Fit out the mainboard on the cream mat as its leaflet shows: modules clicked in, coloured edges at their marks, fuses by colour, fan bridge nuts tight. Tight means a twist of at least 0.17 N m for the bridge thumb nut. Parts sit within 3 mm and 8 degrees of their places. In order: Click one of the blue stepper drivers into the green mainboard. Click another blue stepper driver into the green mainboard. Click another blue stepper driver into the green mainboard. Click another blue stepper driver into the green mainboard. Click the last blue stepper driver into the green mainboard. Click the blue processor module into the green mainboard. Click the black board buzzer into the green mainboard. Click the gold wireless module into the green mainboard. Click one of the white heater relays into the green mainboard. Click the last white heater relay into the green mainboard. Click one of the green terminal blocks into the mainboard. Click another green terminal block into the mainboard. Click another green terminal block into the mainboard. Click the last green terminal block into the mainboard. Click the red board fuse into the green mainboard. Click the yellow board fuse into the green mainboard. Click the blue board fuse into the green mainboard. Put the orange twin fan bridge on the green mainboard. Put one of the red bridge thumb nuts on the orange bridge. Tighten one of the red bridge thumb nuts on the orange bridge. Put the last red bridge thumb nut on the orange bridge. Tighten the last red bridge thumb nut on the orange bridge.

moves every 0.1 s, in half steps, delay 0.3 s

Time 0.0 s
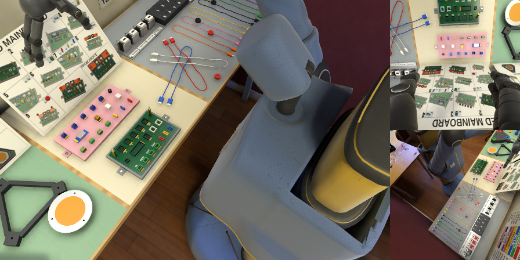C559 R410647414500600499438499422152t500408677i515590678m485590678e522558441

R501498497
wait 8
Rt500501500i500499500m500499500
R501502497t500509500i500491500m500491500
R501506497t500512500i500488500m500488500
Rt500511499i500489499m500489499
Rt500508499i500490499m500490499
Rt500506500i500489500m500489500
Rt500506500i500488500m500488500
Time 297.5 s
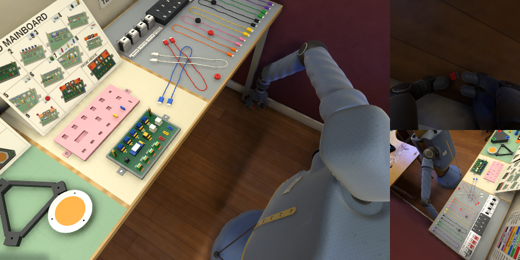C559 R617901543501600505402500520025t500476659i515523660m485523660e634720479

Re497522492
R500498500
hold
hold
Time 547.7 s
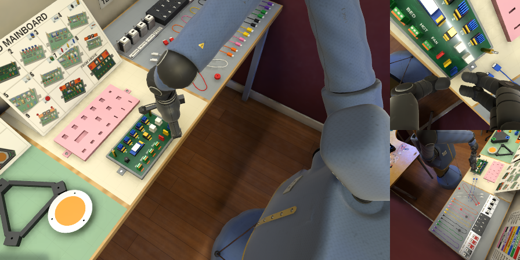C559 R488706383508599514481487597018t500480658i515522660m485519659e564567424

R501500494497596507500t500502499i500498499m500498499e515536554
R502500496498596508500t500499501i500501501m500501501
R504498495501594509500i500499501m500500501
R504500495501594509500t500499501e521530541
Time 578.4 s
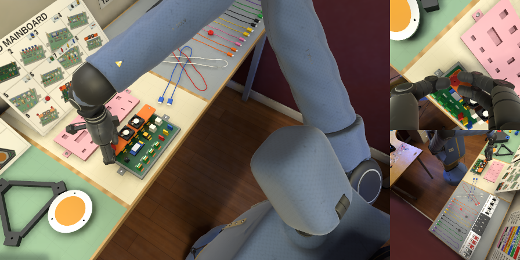C559 R442702356501600499487501599013t500480659i515514660m485516660e538577399

R499498498502602499500
R499498498502602499500
R499498498502602499500
R499498498502600499500e491528520
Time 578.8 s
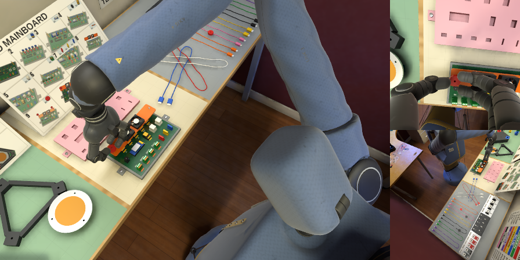C559 R442702356501600498558501581013t500480659i515514660m485516660e536583405

R499498498502600499500
R499498498503602501500
R499498498501602502500
R499498498500602500500e491526515
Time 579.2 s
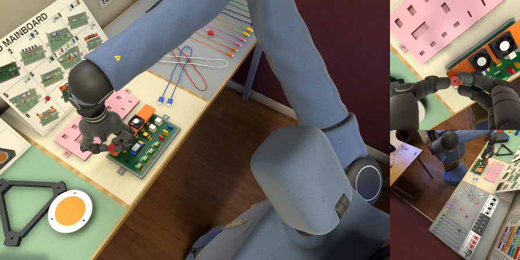C559 R442702356501600499598499521013t500480659i515514661m485516660e534590410

R499498498500602500500
R499498498502598499500
R497498499502594499500e491520508
R497498499500592500500e500492493
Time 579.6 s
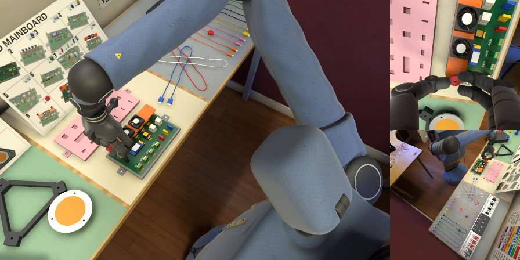C559 R442702356501600499586499448013t500480659i515514661m485516660e533596414

R498498497500592500500e503490493
R498498497500596500500
R497498499500594500500e494516509
R497498499502592499500e500488493
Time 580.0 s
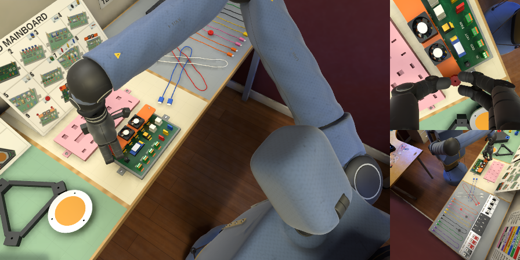C559 R442702356501600499533499406013t500481659i515515661m485517660e532598415

R496498498502592499500e502488492
R496498498503594501500
R497498499501594502500e496516509
R497498499500594500500e502490496
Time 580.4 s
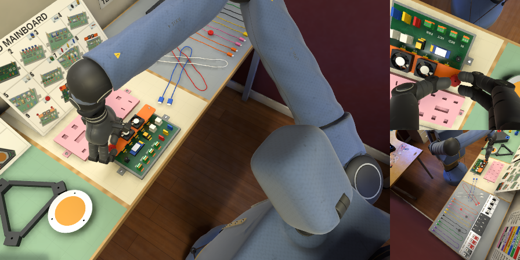C559 R442702356501600499465499406013t500481659i515515661m485517660e532598415

R497498499500592500500e504490495
R497498499500590500500
R497496499500588500500
R497498499500588500500e498502501
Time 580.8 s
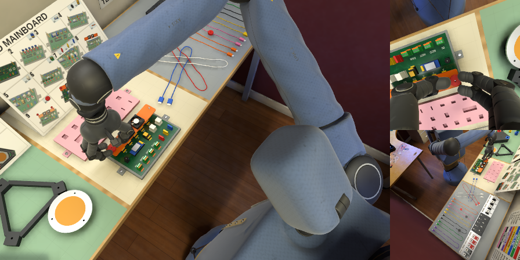C559 R442702356501600499413500450013t500480659i515514661m485516660e532598415

R497498499503576501500e510468482
R498498501503560501500e514454473
R500498500500534500500
R500498500500512500500e504488495
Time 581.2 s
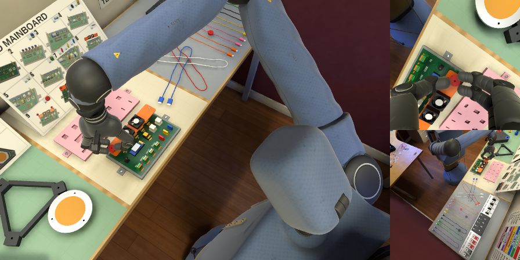C559 R442702356501600498401501512013t500480659i515514661m485516660e531600416

Rt500506497i500498499m500495498
Ri500497498m500494497
R500498500500494500500t500505498i500498499m500495498
R500500500500476500500t500502499i500499499m500498499e508478486
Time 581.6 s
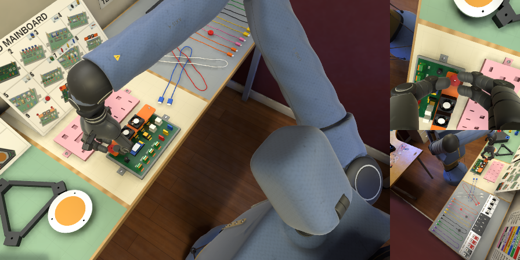C559 R442702356501600499405501533013t500480659i515514661m485516660e533593412

R503502501502452499500t500499500i500501500m500501500
R503502501503426501500t500498500i500502500m500503500e509472480
R503502501500408500500t500496500i500503500m500504500
R502498499500400500500t500495500i500504500m500505500e511472479
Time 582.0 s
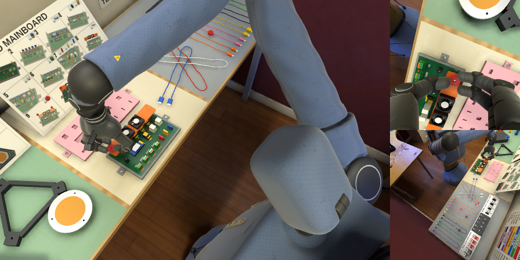C559 R442702356501600499402501522013t500480659i515514661m485516660e534591411

R499498498499398498500t500498500
R499496498499398498500e507470474
R500498500500400500500t500501500i500503499
R499498498500400500500i500502499e507470474
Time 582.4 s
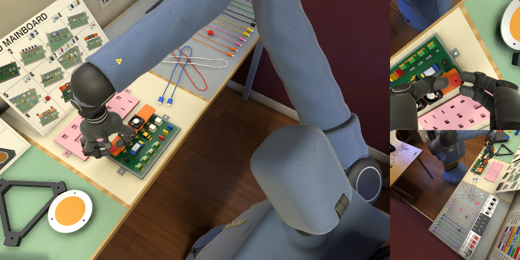C559 R442703357501600500410501457022t500475659i515519661m485520660e536585407

R499500498499400498500t500501500
R498498497499400498500e505472471
R498498497498400501500
R499498498498400501500e508470467
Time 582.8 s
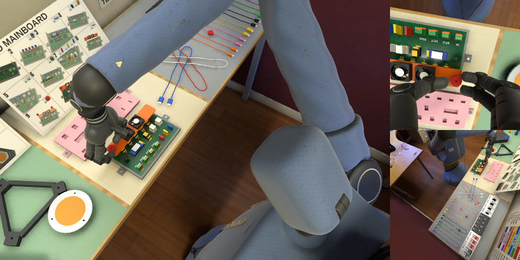C559 R442703357501600500463500407023t500476659i515521660m485522660e537579401

R499498498500396500500
R498498497500396500500
R498498497500396500500e503474463
R499498498499394498500
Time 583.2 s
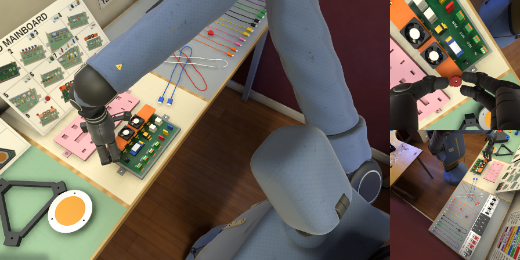C559 R442703357501600499535499406022t500477659i515522660m485522660e539572394

R500498496499394498500e504472457
R500498496498396501500
R500498496498396501500e504474457
R501498497500394500500
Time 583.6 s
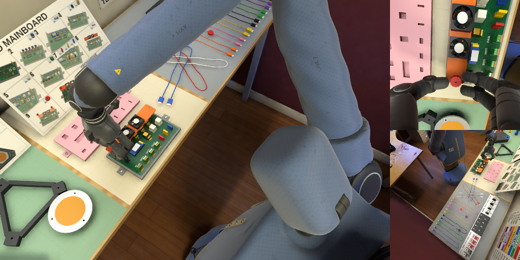C559 R441703356502600500591498458022t500477659i515522660m485522660e539566385

R501500497499394498500
R501498497497396499500e501480457
R501498497498396501500
R502498496498396501500
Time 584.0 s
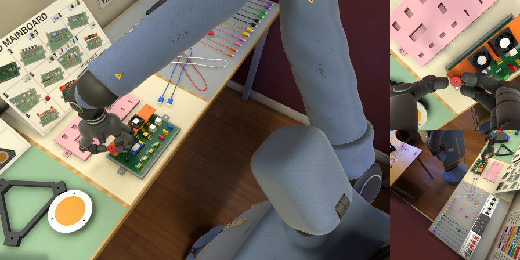C559 R441703356501600500594499534022t500477659i515522660m485522660e540560375

R502498496500394500500e497482450
R502498499500394500500
R502498499499396498500e495484447
R502498499497396499500
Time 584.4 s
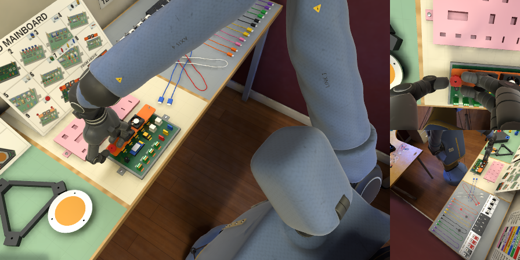C559 R442703356501600499544500590022t500477659i515522660m485522660e541556366

R501500497498400501500t500505500i500495500m500495500
R499498498498418501500e499500494
R500498500500450500500t500505500i500495500m500495500e501510535
R500498500500500500500t500499500i500495500m500495500e503522576
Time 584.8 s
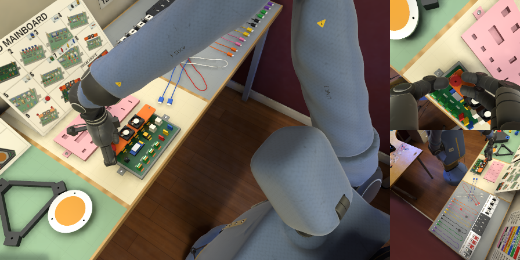C559 R442703356501600500469501595022t500477659i515521660m485521660e540552354

R500498500500544500500i500499500m500501500e501528589
R499498498502580499500t500503497i500498498m500498498
R500498496502600499500t500505497m500498498
R500498496503606501500i500497499m500497499
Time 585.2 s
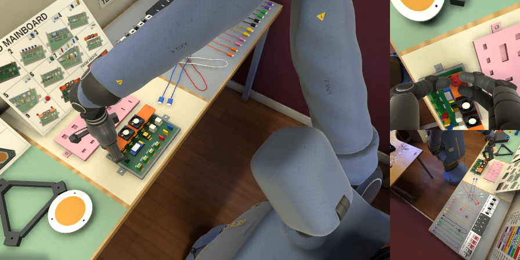C559 R442702356501600499449501586014t500479659i515516660m485516660e541553359

R499498498503606501500t500504499m500495499
R499498498503608501500i500496498m500495498
R499500498500608500500t500505498i500496498m500495498
R499500498500606500500i500495497m500494497e494530546
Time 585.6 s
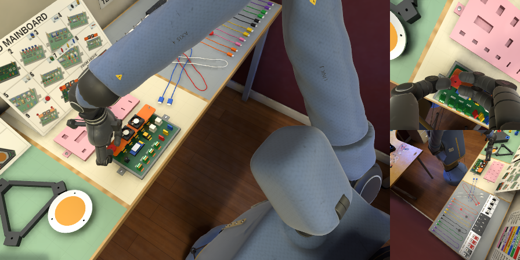C559 R442702356501600500518500598013t500481658i515516660m485517660e541558373

R499500498502602499500t500506497
R499498498503602501500
R499498498503602501500t500507497i500494497m500493496
R500498500501602502500e492530536
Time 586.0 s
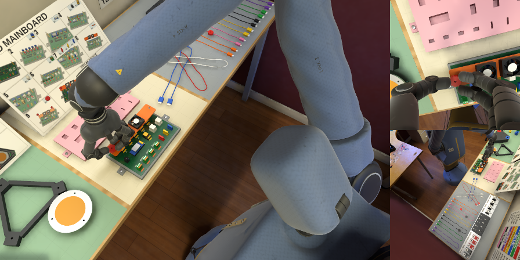C559 R442702356501600499582500557013t500481658i515516660m485517660e540564383

R500498500500602500500
R500498500500602500500t500508496i500493496m500491495
R500498500502602499500e490532532
R500498500502602499500
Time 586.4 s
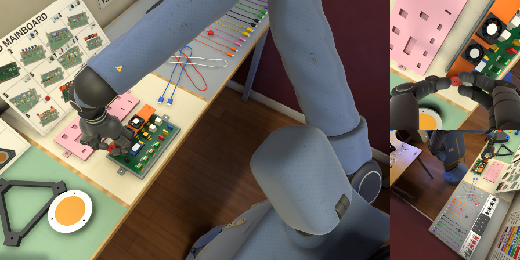C559 R442703356500600500599499486013t500481658i515516660m485517660e539570392

R500498500502602499500t500509495i500492495m500490494
R500498500501602502500e490532530
R500498500501596502500
R500498500500590500500t500510495i500490495m500488494e495518515
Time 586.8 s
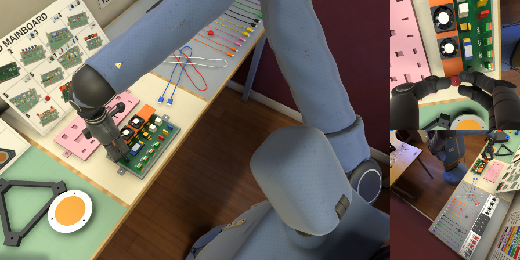C559 R442703356501600500563499422013t500481658i515516660m485517660e537577399

R500498500500590500500e496512509
R500498500502594499500
R500498500501600502500t500511494i500489494m500487493e490528522
R500498500501602502500
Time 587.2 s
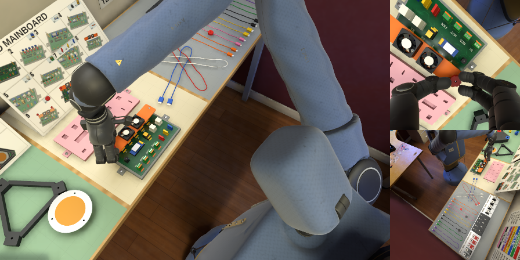C559 R442703356501600499498499400013t500481658i515516660m485517660e536583404

R499498498500602500500
R499498498500600500500e490530518
R499498498502598499500
R499496498503598501500
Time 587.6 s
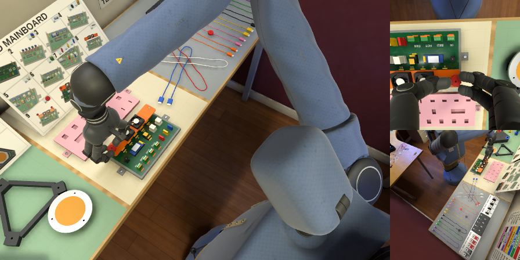C559 R442703356501600500432500427013t500481659i515516660m485517660e535587408

R499496498501598502500e493528519
R500498500501592502500e497512511
R500498500500576500500e506484491
R500498500500554500500e511468479
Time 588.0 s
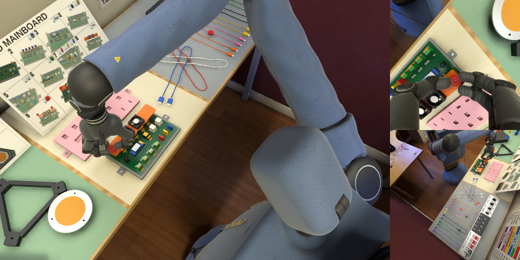C559 R442703356501600500400501491013t500481659i515516660m485517660e533593412

R500498500500526500500
hold
hold
R499498498500500500500
